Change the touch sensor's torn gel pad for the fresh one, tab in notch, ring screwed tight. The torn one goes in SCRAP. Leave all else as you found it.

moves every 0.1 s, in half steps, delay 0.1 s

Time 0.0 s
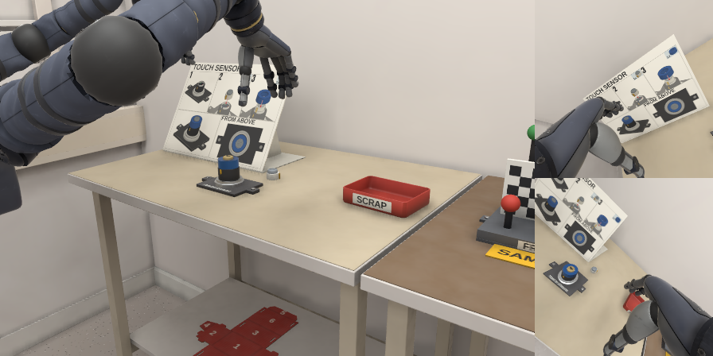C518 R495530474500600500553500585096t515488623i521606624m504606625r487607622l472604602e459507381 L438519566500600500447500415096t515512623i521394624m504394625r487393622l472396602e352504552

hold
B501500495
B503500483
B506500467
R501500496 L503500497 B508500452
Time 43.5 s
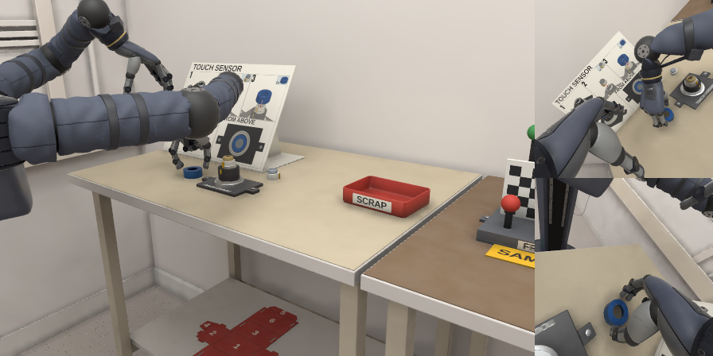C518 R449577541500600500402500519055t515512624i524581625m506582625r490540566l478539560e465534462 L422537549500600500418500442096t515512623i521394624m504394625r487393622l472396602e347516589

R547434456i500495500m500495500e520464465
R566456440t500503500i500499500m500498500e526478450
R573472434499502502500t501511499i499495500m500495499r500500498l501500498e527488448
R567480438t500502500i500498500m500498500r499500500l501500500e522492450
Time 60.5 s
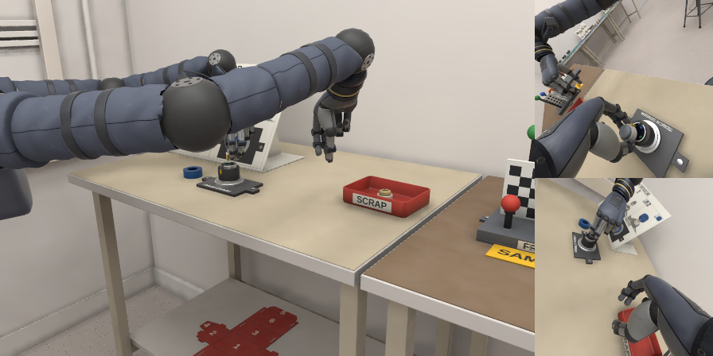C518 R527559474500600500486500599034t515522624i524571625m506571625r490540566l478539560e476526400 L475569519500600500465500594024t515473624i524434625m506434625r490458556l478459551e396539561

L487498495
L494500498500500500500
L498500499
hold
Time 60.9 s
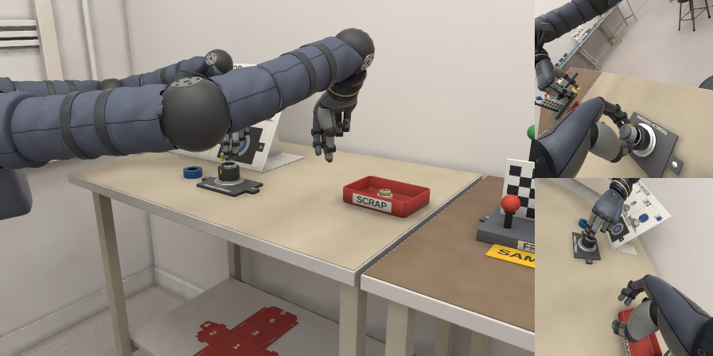C518 R527559474500600500486500599034t515522624i524571625m506571625r490540566l478539560e476526400 L474569518500600500466500594024t515473624i524434625m506434625r490458556l478459551e395540562

hold
L499500502
L495504502500498500500
L492508503
L495508502500498500500
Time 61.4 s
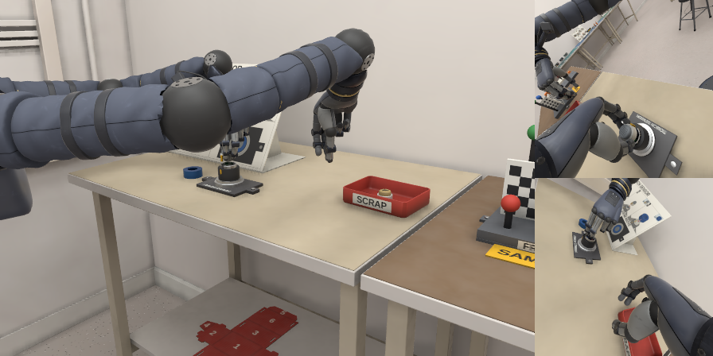C518 R527559474500600500486500599034t515522624i524571625m506571625r490540566l478539560e476526400 L473569518500600500465500594024t515473624i524434625m506434625r490458556l478459551e394540563

L499508502t503483496r500499500
L500508500
L500508500
L500508500
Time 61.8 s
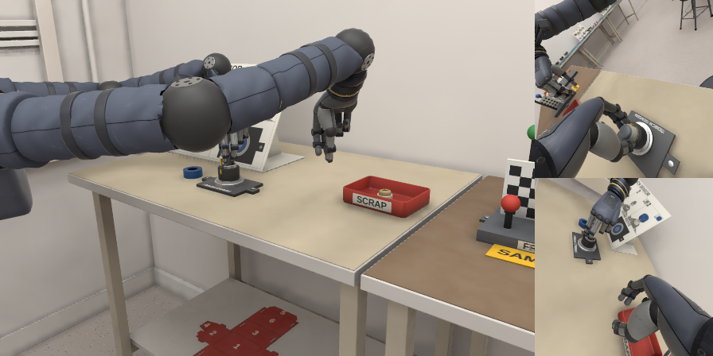C518 R527559474500600500486500599034t515522624i524571625m506571625r490540566l478539560e476526400 L473571519500600500464500593024t516474624i524434625m506434625r490457556l478459551e394542563

L500508500
L500510500
L500512500
hold
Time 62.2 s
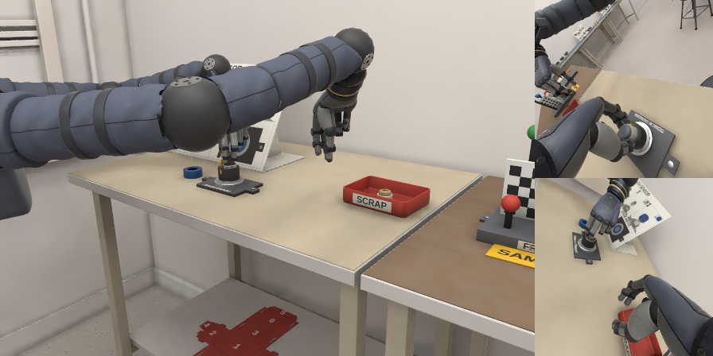C518 R526558474500600500486500599034t515522624i524571625m506571625r490540566l478539560e476526400 L473572519500600500464500593024t516473624i524434625m506434625r490457556l478459551e394542563

L502500501
hold
L500502500
hold
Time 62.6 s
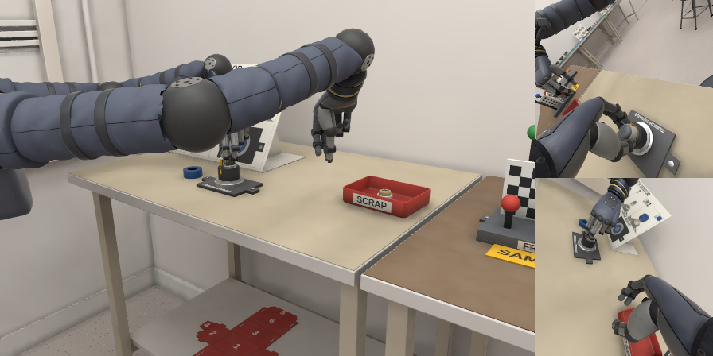C518 R527559474500600500486500599034t515522624i524571625m506571625r490540566l478539560e476526400 L473571519500600500464500593024t517473624i524434625m506435625r490457556l478459551e394542563

hold
Lt501483495
L500498500
L500486500
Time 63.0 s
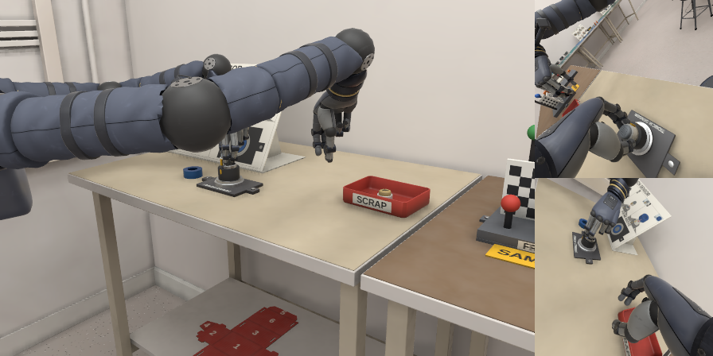C518 R527559474500600500486500599034t515522624i524571625m506571625r490540566l478539560e476526400 L473571519500600500464500593024t516473624i524434625m506434625r490457556l478459551e394542563

L500480500
hold
hold
hold
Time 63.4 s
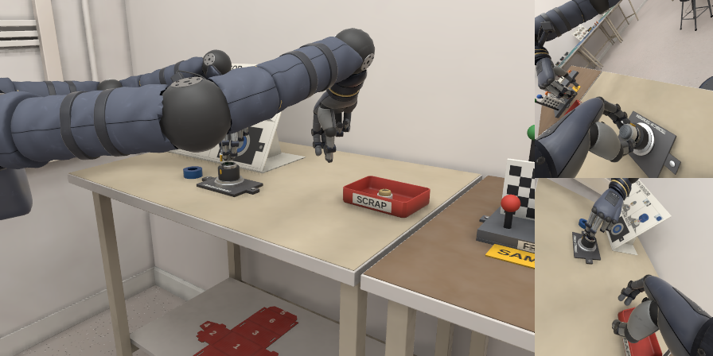C518 R527559474500600500486500599034t515522624i524571625m506571625r490540566l478539560e476526400 L473569519500600500464500593024t516473624i524434625m506434625r490457556l478459551e394540563

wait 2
L500502500
L500506500500502500500
L500508500500504500500
L500508500t500483495i499509498
L500508500
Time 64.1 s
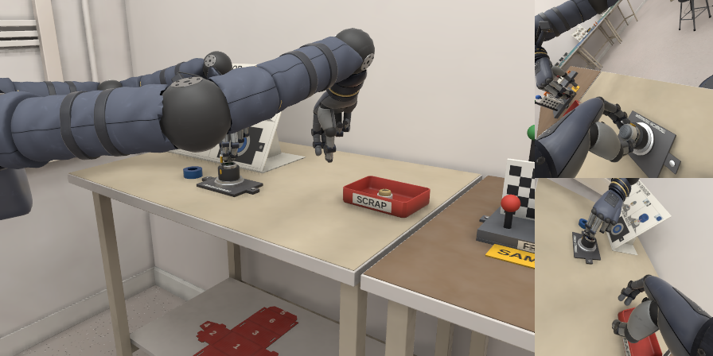C518 R527559474500600500486500599034t515522624i524571625m506571625r490540566l478539560e476526400 L473570519500600500466500594024t516473624i524434625m506434625r490457556l478459551e394541562

L500508500
L500508500
L500508500
L500510500
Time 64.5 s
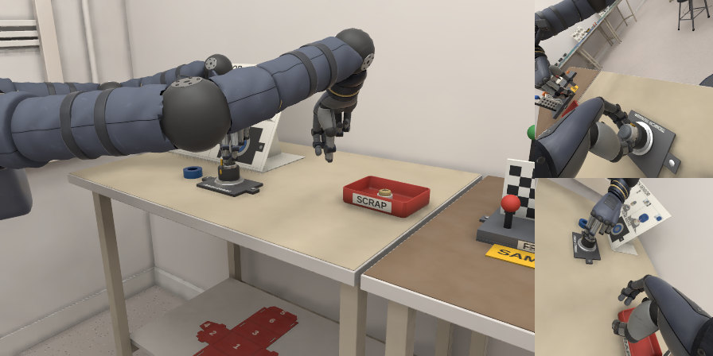C518 R526558474500600500486500599034t515522624i524571625m506571625r490540566l478539560e476526400 L473571519500600500466500594024t515473624i524434625m506434625r490457556l478459551e394542562

L500500500
hold
L500500500
hold
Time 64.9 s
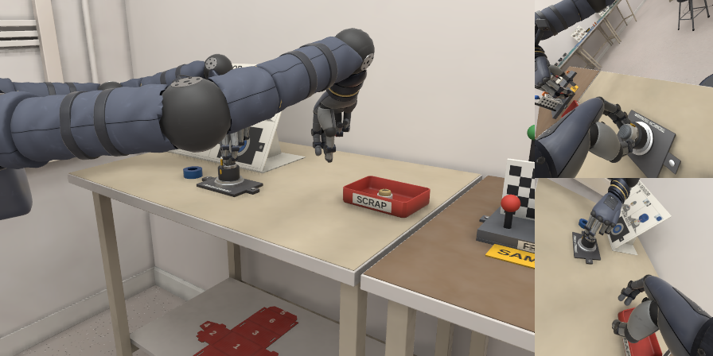C518 R527559474500600500486500599034t515522624i524571625m506571625r490540566l478539560e476526400 L473571519500600500466500594024t515473624i524434625m506434625r490457556l478459551e395542562

hold
hold
L498490499
L498480499
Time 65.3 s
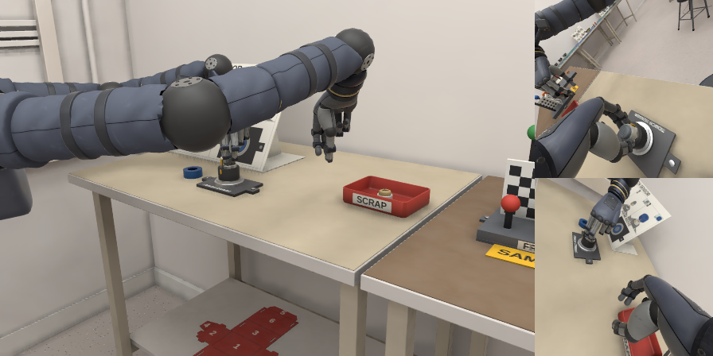C518 R527559474500600500486500599034t515522624i524571625m506571625r490540566l478539560e476526400 L473571519500600500466500594024t515473624i524434625m506434625r490457556l478459551e395542562

L500482500
hold
hold
Lt503483496
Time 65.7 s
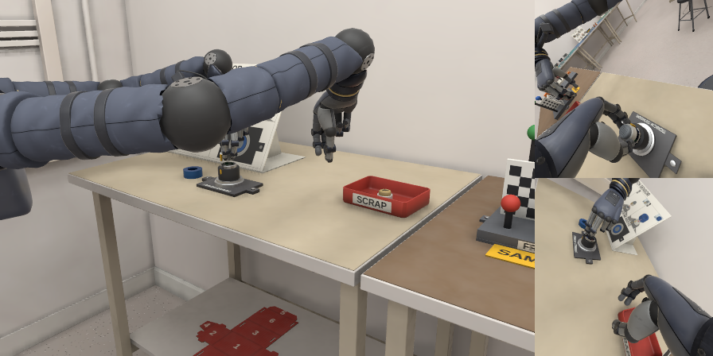C518 R527559474500600500486500599034t515522624i524571625m506571625r490540566l478539560e476526400 L473569519500600500466500594024t515473624i524434625m506434625r490457556l478459551e395540562

hold
hold
L498502499500498500500
L497506501500494500500
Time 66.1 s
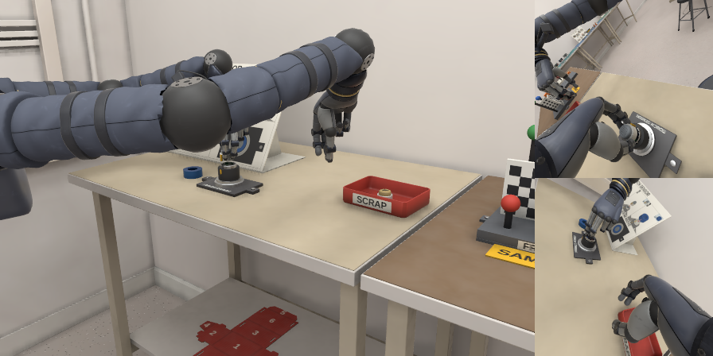C518 R527559474500600500486500599034t515522624i524571625m506571625r490540566l478539560e476526400 L473569518500600500465500594024t516473624i524434626m506434625r490457556l478459551e395541562

L497508501
L497510501500498500500
L499510502
L500508500
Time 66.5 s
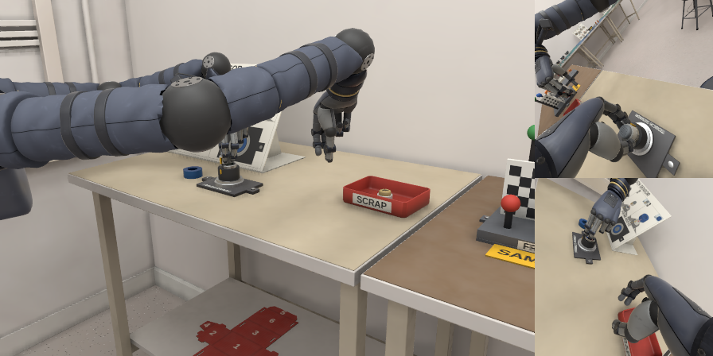C518 R526559474500600500486500599034t515522624i524571625m506571625r490540566l478539560e476526400 L473571519500600500463500593024t516473624i524434626m506434625r490457556l478459551e394542563

L500506500
L500508500
L500510500
L500500500
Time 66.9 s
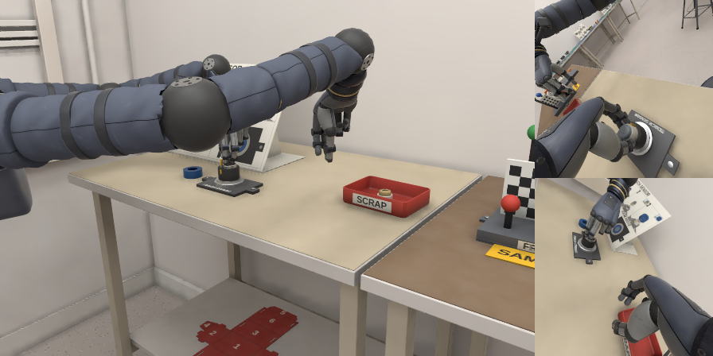C518 R526558474500600500486500599034t515522624i524571625m506571625r490540566l478539560e476526400 L473571519500600500463500593024t516473624i524434626m506434625r490457556l478459551e394543563

hold
hold
hold
hold
